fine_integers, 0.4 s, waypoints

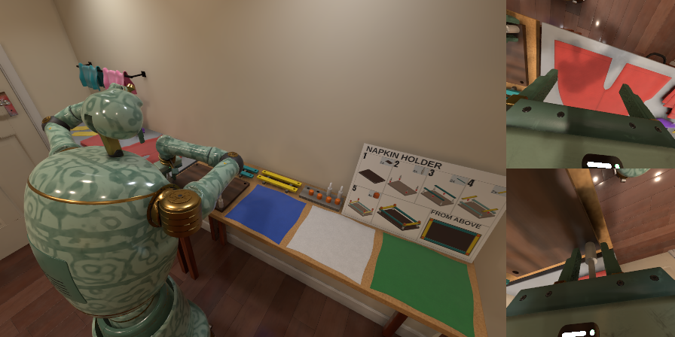R 402 134 38, 5 24 -97, -97 24 0, 36. L 433 356 189, 0 0 -100, 0 100 0, 110. Base. Camera -167 -610 687, 73 39 -57, 47 -88 0
40182,13438,3759,-18159,23112,2319,3573,43267,35560,18925,15,-31403,12,11000,0,0,0

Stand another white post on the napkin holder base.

39389,10025,7861,-18162,23110,2295,3573,43223,35537,18969,15,-31414,8,11000,-4,-1,0
